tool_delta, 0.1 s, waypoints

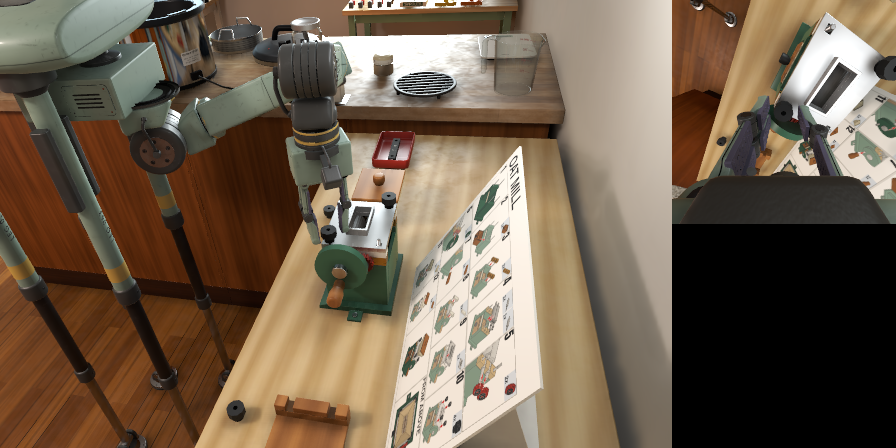R -55 475 638, 0 100 0, 97 0 25, 36. Base. Camera 645, -5 60 80, 100 9 0

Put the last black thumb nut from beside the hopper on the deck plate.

R500501499500500500502 B500500500
